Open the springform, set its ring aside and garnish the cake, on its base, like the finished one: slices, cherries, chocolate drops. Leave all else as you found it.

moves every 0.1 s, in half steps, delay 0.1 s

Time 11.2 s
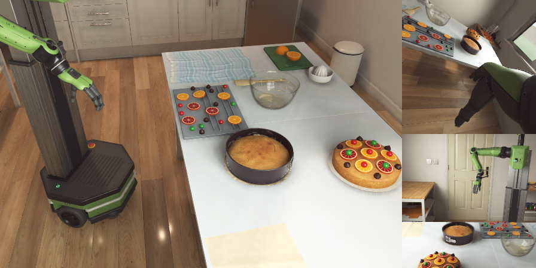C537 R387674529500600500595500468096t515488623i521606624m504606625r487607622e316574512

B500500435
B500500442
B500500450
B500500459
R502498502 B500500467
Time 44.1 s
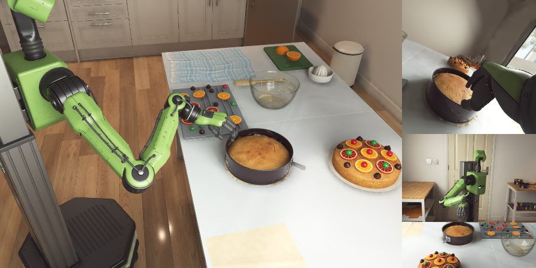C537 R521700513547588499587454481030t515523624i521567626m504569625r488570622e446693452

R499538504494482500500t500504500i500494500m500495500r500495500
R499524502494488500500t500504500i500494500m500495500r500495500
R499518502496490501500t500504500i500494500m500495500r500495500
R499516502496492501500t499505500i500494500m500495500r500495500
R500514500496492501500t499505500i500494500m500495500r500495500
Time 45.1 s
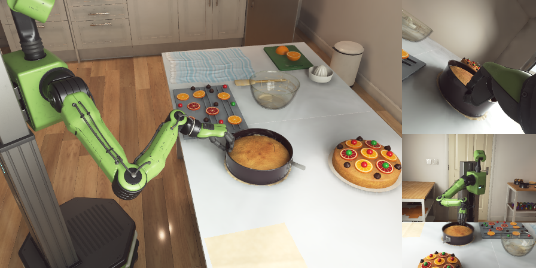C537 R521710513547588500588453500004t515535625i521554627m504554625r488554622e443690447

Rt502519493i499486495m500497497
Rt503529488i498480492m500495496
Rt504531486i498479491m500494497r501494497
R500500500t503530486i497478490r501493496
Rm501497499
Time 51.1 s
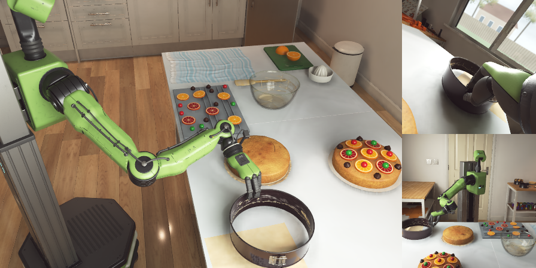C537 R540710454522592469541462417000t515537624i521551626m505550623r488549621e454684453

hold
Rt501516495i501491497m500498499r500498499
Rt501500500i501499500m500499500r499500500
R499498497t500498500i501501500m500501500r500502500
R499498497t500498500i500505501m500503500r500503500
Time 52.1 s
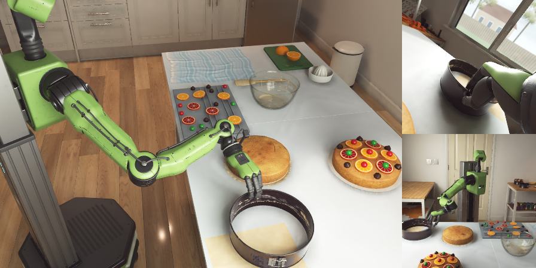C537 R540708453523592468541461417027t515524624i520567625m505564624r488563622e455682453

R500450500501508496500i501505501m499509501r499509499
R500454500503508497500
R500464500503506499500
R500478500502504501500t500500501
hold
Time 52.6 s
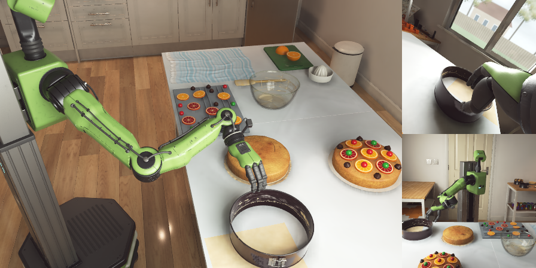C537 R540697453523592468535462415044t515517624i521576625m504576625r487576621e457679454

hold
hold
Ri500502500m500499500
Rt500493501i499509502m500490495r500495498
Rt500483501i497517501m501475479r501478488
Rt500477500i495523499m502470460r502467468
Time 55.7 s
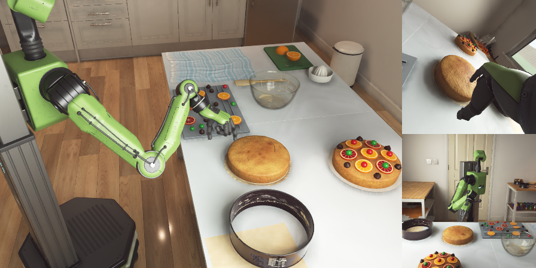C537 R515702520512599488596485478055t515499624i515595626m506543574r490540566e453704484

R464508598506464513500
R464506598506464513500
R466508598506466513500
R466506598506466513500
R466506598503466514500
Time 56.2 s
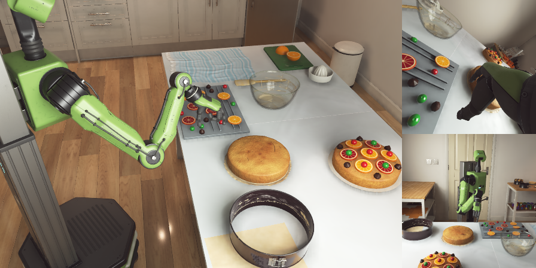C537 R506704546504600496600497509055t515499624i515595626m506543574r490540566e449709506

R465506596501464515500
R468508595501466515500
R468508595501466515500
R468506593500466513500
R468506588501464509500
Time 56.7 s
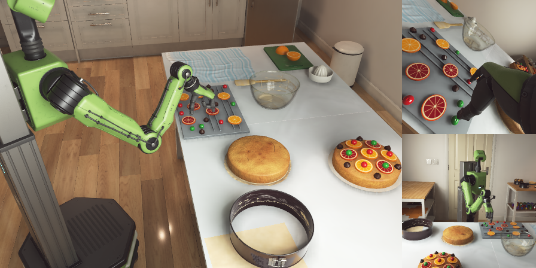C537 R497705570491600496591510540055t515499624i515595626m506543574r490540566e444707527

R467506586504464501500
R467506586508464496500
R466506588508464495500
R463508591509464493500
R461510594509464493500
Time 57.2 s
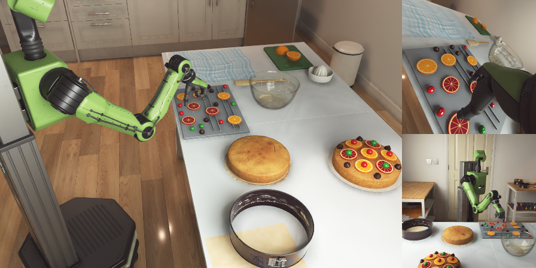C537 R489707592493600497574507567055t515499624i515595626m506543574r490540566e436706541

R460514598509464493500
R461516601506466494500
R463518595506470496500
R470516576503478497500
R478514554503484499500
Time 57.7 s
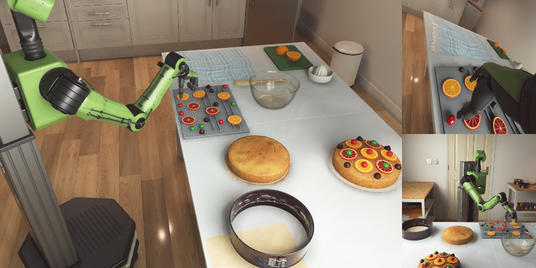C537 R480711617499600501551500586055t515499624i515595626m506543574r490540566e427702553

R488510528
R494506511
R499504502500500500500
hold
hold
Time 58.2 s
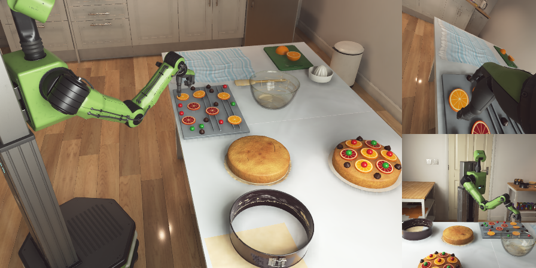C537 R478713623499600501546499589055t515499624i515595626m506543574r490540566e426701554

hold
R493500495500498500500t500506500i500496500
R488502491
R489514494500498500500t500506500
R494526498t500506500i500496500
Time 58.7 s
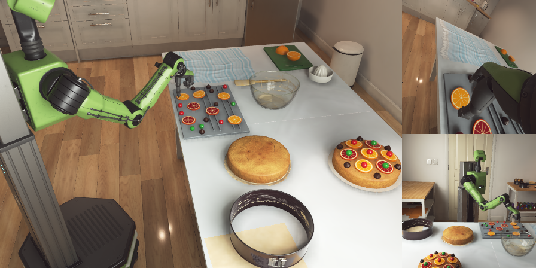C537 R476714622499600502545499589048t515504624i515591626m506543574r490540566e425703554

R498532499t500506500
R498528499t500505500i500496500
R500518500t500505500i500496500
R500510500t500504500
R500504500t500504500i500496500
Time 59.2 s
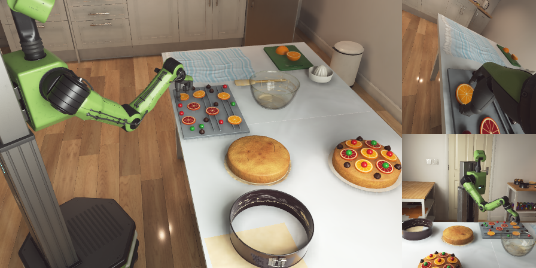C537 R476720622499600501545499589038t515512624i515585626m506543574r490540566e423705552

Rt500499500i500496500
hold
Rt500502500i500498500
Rt500504500i500498500m500500497r500500497
Rt500505500i500497500
Rm500500497r500500497
Ri500496500m500500497r500501497
hold
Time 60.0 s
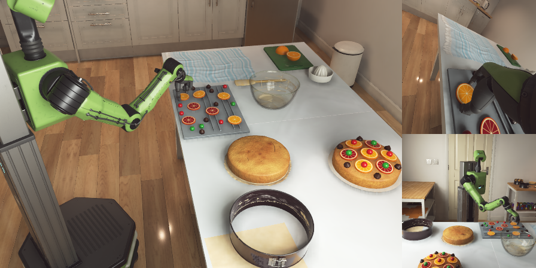C537 R476720621499600501545499589036t515513624i515583626m506543571r490540563e423705552

hold
R500486500
R503464499
R506432496500502500500
R512416485498504499500
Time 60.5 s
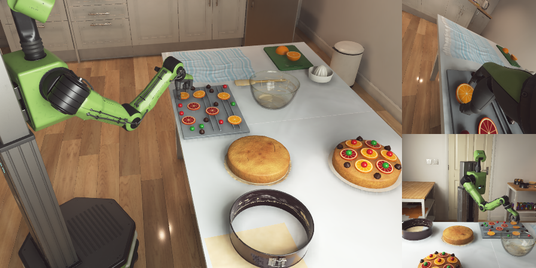C537 R476715621499600501545499589035t515513624i515583626m506543569r490541561e425702554

R531422462496510501500
R550446439492518499500
R562472423492524499500
R566490418489528500500
R569498415489528500500
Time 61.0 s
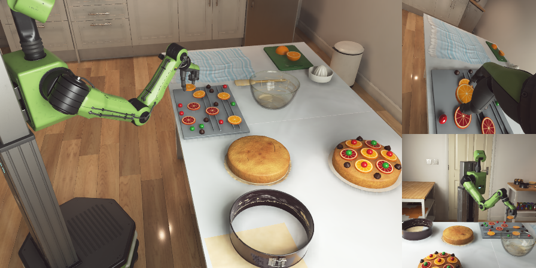C537 R487701608499600496557503582035t515513624i515583626m506543569r490541561e437698549

R571500415490528498500
R572502413491528497500
R570500413491530497500
R570500413492530497500
R570500413493530495500
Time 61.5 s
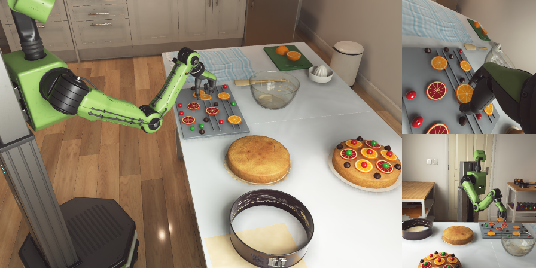C537 R505701585498599488577509563035t515513624i515583626m506543569r490541561e449698536

R570500413493528495500
R570500413493528495500
R570500413493528495500
R570500413493528495500
R570498413496528494500
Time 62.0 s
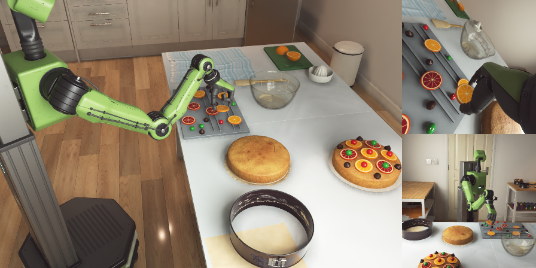C537 R523701563498598483591509541035t515513624i515583626m506543569r490541561e459694522

R568498412498530495500
R568500412498530495500
R568500412498528495500
R568500412499528496500
R568500412501528496500
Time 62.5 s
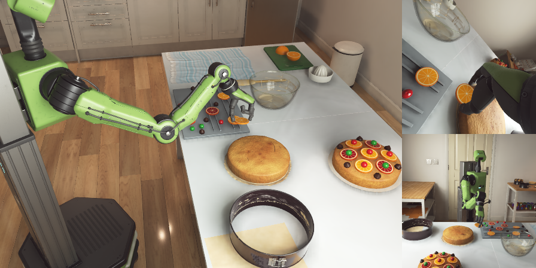C537 R541701541497598481599506516035t515513624i515583626m506543569r490541561e466688510

R568500412503528497500
R568498412506530496500
R568498412510530497500
R566500413511530500500
R560500424516528502500
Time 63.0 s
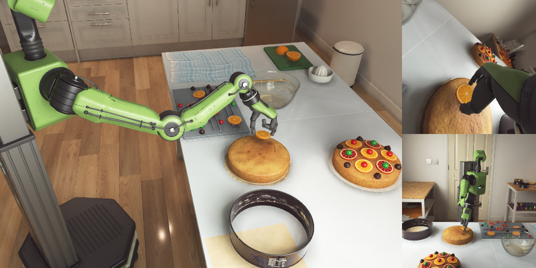C537 R559701518494599487599505489035t515513624i515583626m506543569r490541561e473675503

R549502437518526502500
R534512455518520504500
R520522473516516504500
R510530489510510502500
R503530497t500505500m500500499
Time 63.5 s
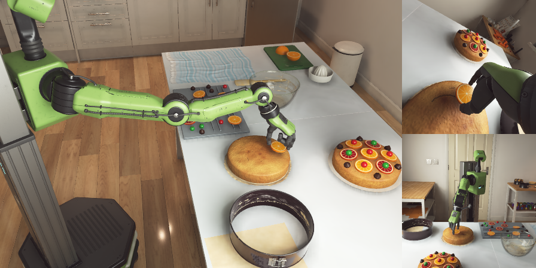C537 R568704506489599504595511471035t515513624i515583626m506543569r490541561e477659502

R500520500
hold
hold
hold
hold
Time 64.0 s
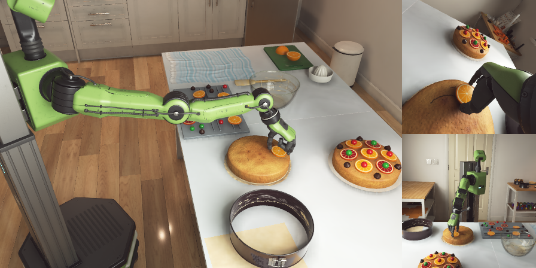C537 R568707506489599504595511471034t515514624i515583626m506543568r490541561e477660502

Rt500502500i500498500
R499498502t501500500i500501500
R499496502t500498500i500502500
R499492502t500497500i500503500
R497480501498498499500t500496500i500504500
R496468505494496498500t500488500i500510500m500500502r500499502
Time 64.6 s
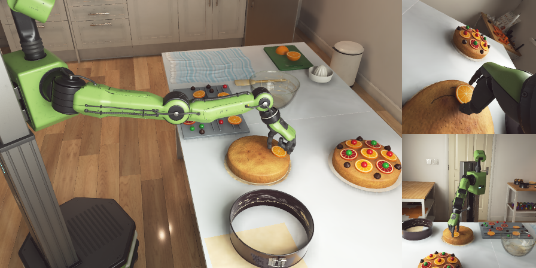C537 R568706506489599504595511471038t515512624i515585626m506543568r490541561e477660502

R489470517489490496500t500487500i500510500m500500504r500499503
R477482534483484494500m500500505r500499504
R460494558482480491500t500495500
R445502576484476492500m500500502r500500502
R436506587489474494500m500500501
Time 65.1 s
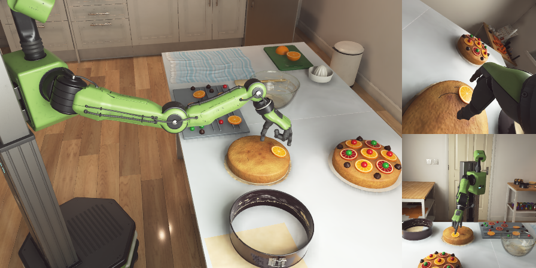C537 R562701514495600491598503482057t515498625i515596626m506543573r490540565e472677502

R434506593493474495500m500500501
R433506595499474497500
R433506595501476498500
R435506596504476501500
R435508596506478502500
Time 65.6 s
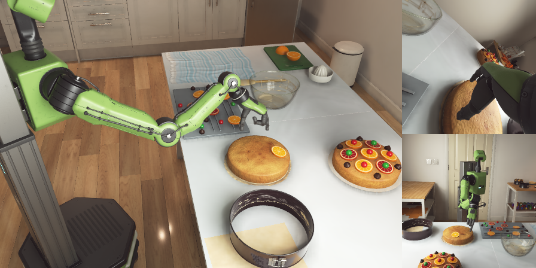C537 R545703537502599487600499505057t515498625i515596626m506543574r490540566e464691508

R435506596508478501500
R433508595508478501500
R433506595509478503500
R434508593509478503500
R434510593509476503500
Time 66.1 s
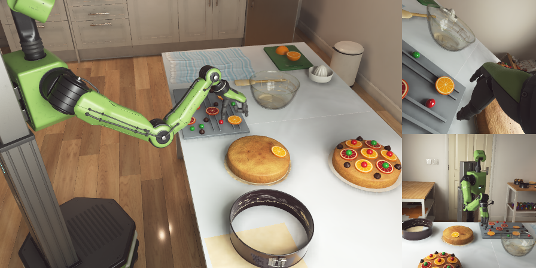C537 R528705561502600495597499525057t515498625i515596626m506543574r490540566e456699520

R434514593508472503500
R437518592506470502500
R441520585504470501500
R453518566502476501500
R468512546502482501500
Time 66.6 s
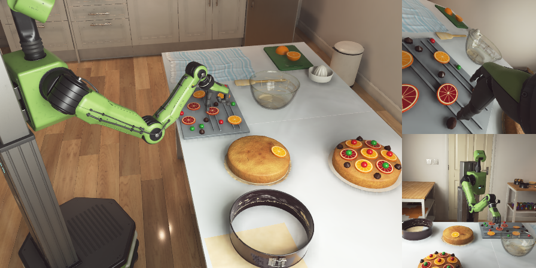C537 R513709584501600500588499548057t515498625i515596626m506543574r490540566e446703532

R483508524500490500500
R494506511
hold
hold
hold
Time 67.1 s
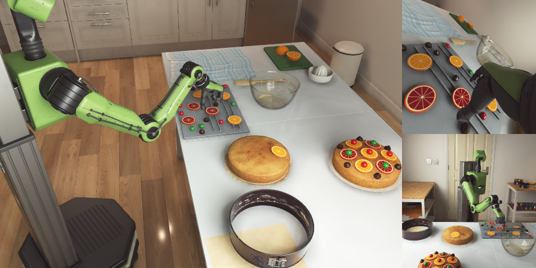C537 R510711588501600500584499554057t515498625i515596626m506543574r490540566e445704533

R500518500t500504500i500496500
R502534501
R502538501
R502526501t500503500i500497500
R500518500t500503500i500497500
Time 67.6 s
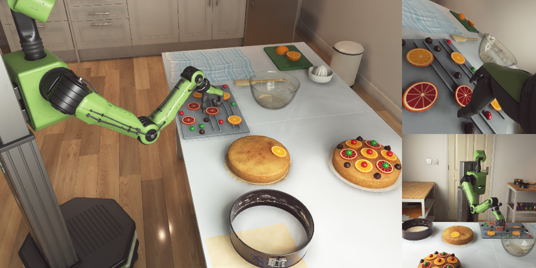C537 R510717589501600500584499554050t515502625i515592626m506543574r490540566e443706532

R500510500t500503500i500497500
R500504500t500503500i500497500
Rt500503500i500497500
Rt500503500i500497500
Rt500503500i500497500
Rt500503500i500497500
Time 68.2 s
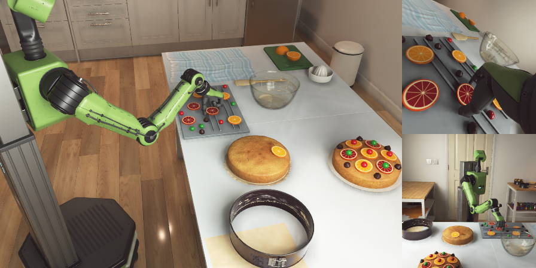C537 R510719588501600501584499553041t515508625i515585626m506543574r490540566e443707531

Rt500503500i500497500
Rt500503500i500497500
Rt500503500i500496500
Rt500503500
Rt500501500i500498500
Rt500502500i500498500m500500498r500500498
Rt500503500i500497500m500500497r500500497
hold
Rm500500497r500501498
hold
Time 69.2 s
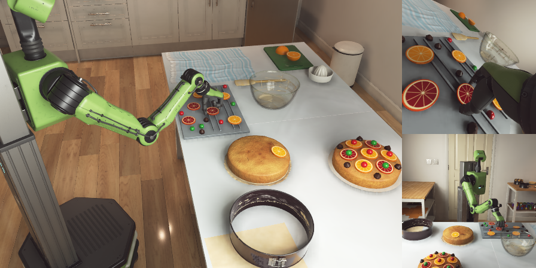C537 R510719588501600501584499553037t515511625i515582626m506543570r490541562e443707531

Rt501503500i501497500
Rr500500499
R499498502
R499482502
R500462500
R503434492500504500500
R509418482499508502500
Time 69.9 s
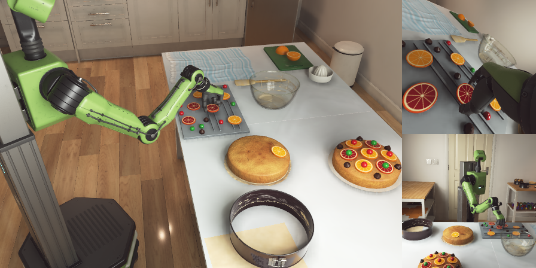C537 R510712588501600501585499553037t515511625i516581626m506543570r490541561e445704533

R523428455497518503500
R536454430495528507500
R543480416495534507500
R545494412494534506500
R543500411494534504500
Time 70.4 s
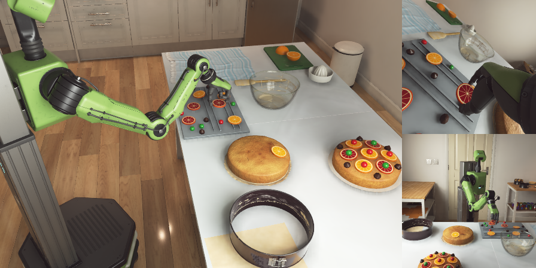C537 R519701571496600498595504531037t515511625i516581626m506543570r490541561e455697526

R543500411494536504500
R544500409497536503500
R546500410497536503500
R543500411497536501500
R542500413497536501500
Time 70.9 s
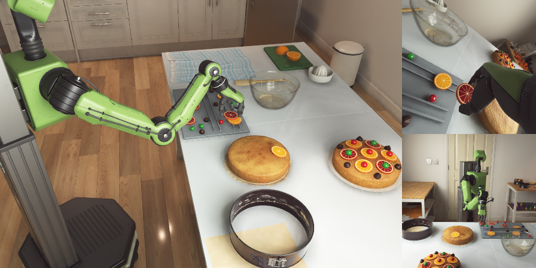C537 R530701549492600496600508499037t515511625i516581626m506543570r490541561e462693513

R542500413497534501500
R542500413498534499500
R540500413500536500500
R540500413500536500500
R540498414501536498500
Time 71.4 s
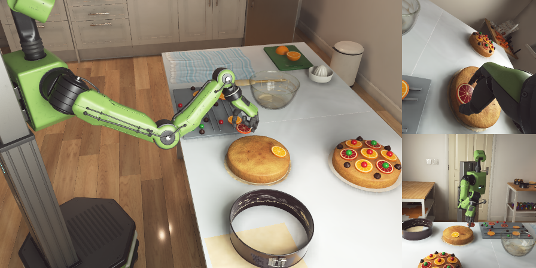C537 R541701527490600499594509468036t515511625i516581626m506543570r490541561e467688502

R540498414503536499500
R539500416504536499500
R536500419504534499500
R535500421506534500500
R534500425508534501500
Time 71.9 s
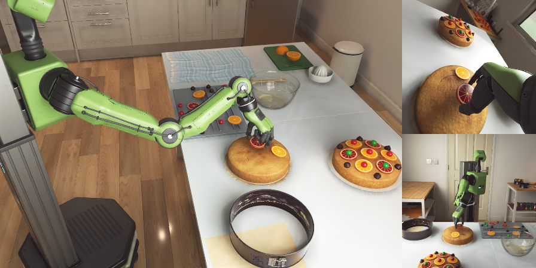C537 R551701506491599506579511440036t515511625i516581626m506543570r490541561e471679495

R532500431512534502500
R530504436512532502500
R522516451512528502500
R515530465509522503500
R507536481506514502500
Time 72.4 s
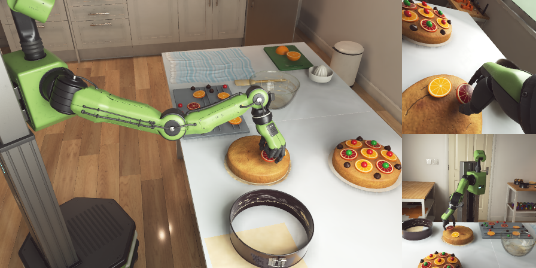C537 R558704491491598519561521423036t515511625i516581626m506543570r490541561e475669492

R502532494502508501500
R500520500
hold
hold
hold
hold
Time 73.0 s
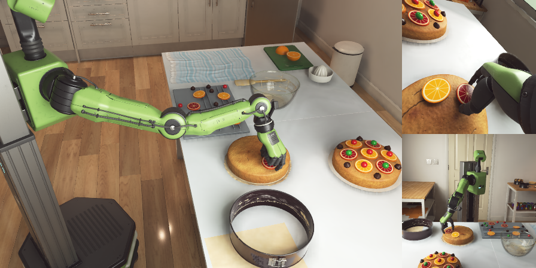C537 R558709491491598520558521421036t515511625i516581626m506543570r490541561e475669493

Ri499498500
R499498502t500501500i500499500
R499494502t500499500i500501500
R499490502t500497500i501502500
R499476502500498500500t500496500i500504500
R497464508498492499500t500495500i500505500
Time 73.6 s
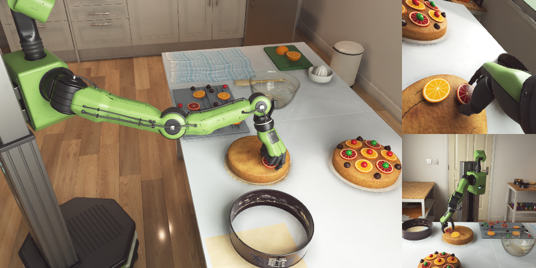C537 R558707491491598520558522422040t515509625i516584626m506543570r490541561e475668493

R492464529494482498500t500489500i500512500m500500502r500500502
R487478553491472497500m500500503r500499503
R482492572490466498500i500507499m500500504r500499504
R480500584492464499500
R478504590494464500500
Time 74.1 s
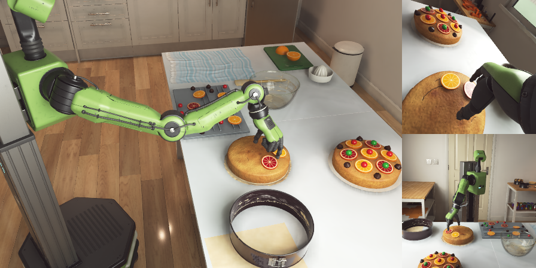C537 R555702504489599511576515437057t515498625i516596625m506543573r490540565e473675496

R477504592496464499500
R478504594498464499500
R478504596500464500500
R477504598500464500500
R477504598500462500500
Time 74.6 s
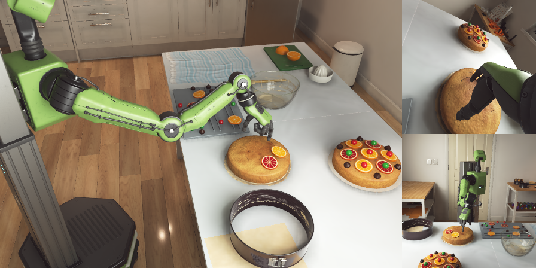C537 R548703528488599505592513464057t515497625i516596625m506543574r490540566e470682506

R476504600500462500500
R476504600503464499500
R474504599503464499500
R474504601501464498500
R476502602501462496500
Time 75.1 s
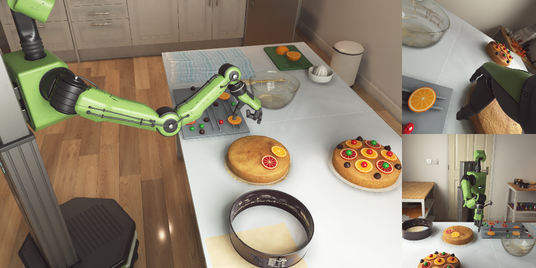C537 R542704553487599501599513497057t515497625i516596625m506543574r490540566e466684519

R476504602502464494500
R473504603504464495500
R472504605504464495500
R472504605503464492500
R472504605503464492500
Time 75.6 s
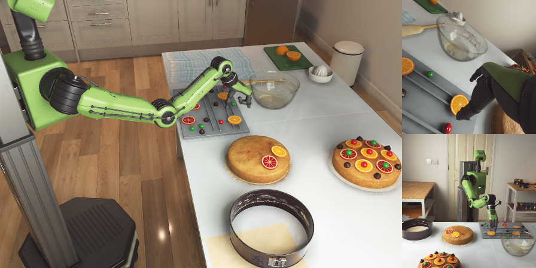C537 R535705580492600500595508529057t515497625i516596625m506543574r490540566e461684533

R472504607503464491500
R471506609503466491500
R469510608503468492500
R469514608503470492500
R471518602502472494500
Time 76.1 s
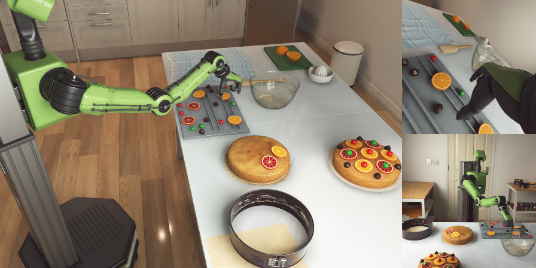C537 R528708607499600501582500557057t515497625i516596625m506543574r490540566e456678546

R475520591501478496500
R482514566501486498500
R489510541501492498500
R495506519501496498500
hold
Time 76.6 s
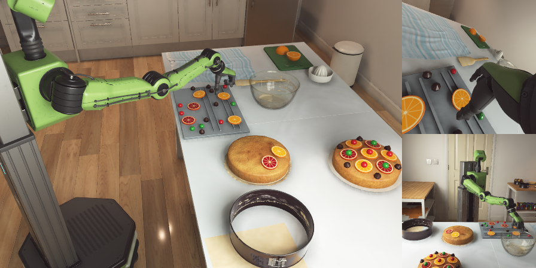C537 R524711622501600501574499567057t515497625i516596625m506543574r490540566e454667554

R500502500500500500500
R500502500
hold
hold
R500514494t500503499i500494500
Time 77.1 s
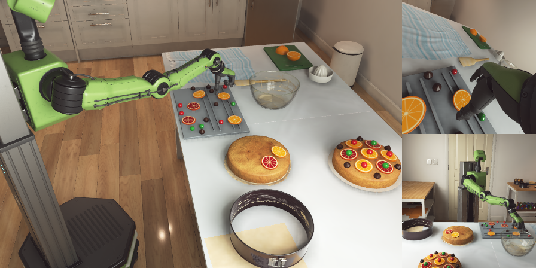C537 R524712622501600501574499567057t515497625i516596625m506543574r490540566e454667554

R498528489
R498534489t500504500i500494500
R500528494t499506500i499494500
R501518498500500500500t499507500i499493500
R498512499t500505500i500494500
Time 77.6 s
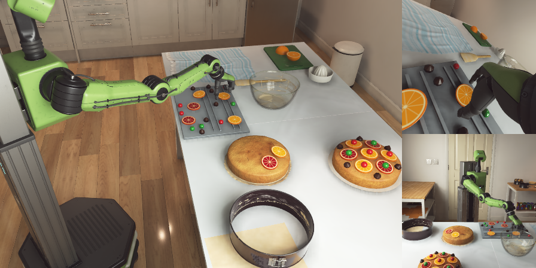C537 R524718620501600501574499567045t515505624i515586625m506543574r490540566e453672553

R500504500t500505500i500494500
Rt500505500i500494500
Rt500505500i500495500
Rt500502500i500498500
Rt501503500i501497500m500500498r500500499
Rt501504500i501496500m500500497r500500498
Rr500500497
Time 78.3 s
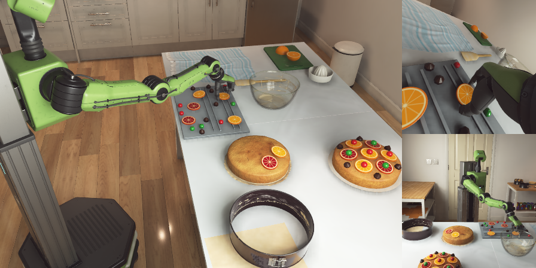C537 R524719620501600501574499567038t515509624i515580625m506543572r490540565e453672553

Rt500504500i500496500m500500498
R500496500
R500480500
R501460498m500500499r500501499
R501434492499504502500
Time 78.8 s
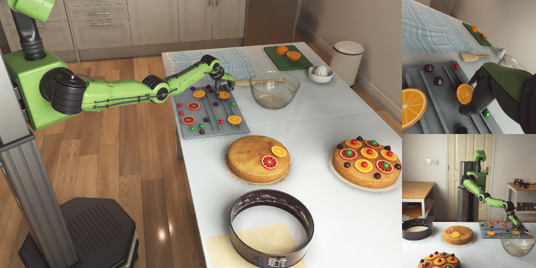C537 R524715620501600501574499567037t515510624i515580625m506543570r490540562e453672553

R501418479501508504500
R507430451501518509500
R511456423500526513500
R515482407499532515500
R515494407499534515500
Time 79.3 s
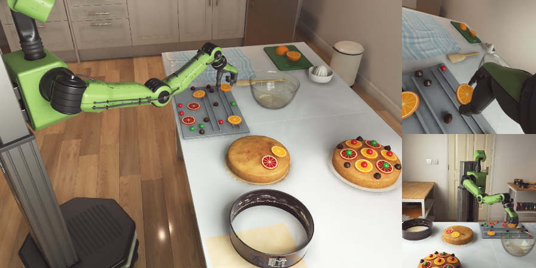C537 R526701606494600502585505553037t515510624i515580625m506543569r490541562e456675547

R515502407498534512500
R515500407498534512500
R515500406497534509500
R515500406497534509500
R515502407497536508500
